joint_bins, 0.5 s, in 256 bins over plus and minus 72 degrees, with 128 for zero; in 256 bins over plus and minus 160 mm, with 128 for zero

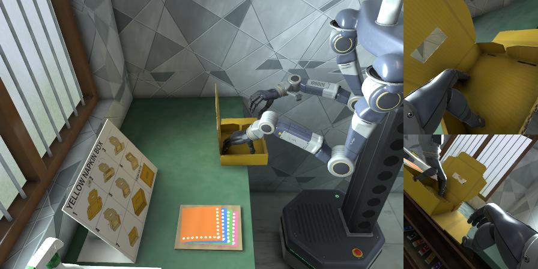R joints 16 -21 11 110 75 -52 -79, 420 -202 846, 56 25 -79, 72 32 62, 34, tips 15 22 124, 21 71 126, 4 72 125, -12 72 122, -28 73 109. L joints -5 16 -12 93 9 -70 -5, 507 51 815, 2 -5 -100, -91 40 -4, 96, tips 15 12 122, 21 -106 124, 4 -106 126, -12 -107 121, -28 -104 102. Torso joints 573. Base. Camera 560 1091 1730, 8 -78 -62, -100 -6 -6

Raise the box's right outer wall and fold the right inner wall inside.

142 130 133 80 190 104 56 91 128 128 128 128 128 128 128 128 128 128 128 128 128 128 128 128 128 128 128 128 128 128 234 128 128 128 128 128 128 129 128 127 128 128 128 128 128 128 128 128 128 128
